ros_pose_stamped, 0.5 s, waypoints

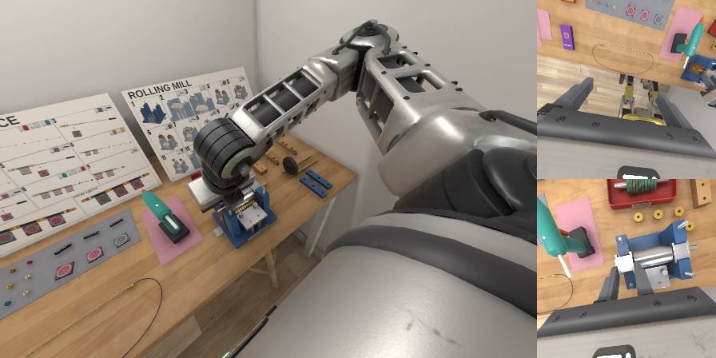R 362 -132 130, 38 0 -93, -1 -100 0, 26. L 342 207 351, 0 0 -100, 0 -100 0, 110. Base. Head -40 46. Camera 102 -52 464, 53 -45 -72, -64 -77 0
right_pose: {position: {x: 0.3616, y: -0.1317, z: 0.1299}, orientation: {x: 0.981, y: -0.005, z: 0.192, w: 0.001}}
right_gripper: {position: 0.0260}
left_pose: {position: {x: 0.3424, y: 0.2070, z: 0.3514}, orientation: {x: 1.000, y: 0.001, z: 0.000, w: 0.000}}
left_gripper: {position: 0.1100}
base: {forward: 0.0000, left: 0.0000, turn_left: 0.000}
head: {pan: -0.699, tilt: 0.804}

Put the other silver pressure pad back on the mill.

right_pose: {position: {x: 0.3610, y: -0.1325, z: 0.1212}, orientation: {x: 0.981, y: 0.000, z: 0.192, w: 0.000}}
right_gripper: {position: 0.0000}
left_pose: {position: {x: 0.3425, y: 0.2069, z: 0.3514}, orientation: {x: 1.000, y: 0.001, z: 0.000, w: 0.000}}
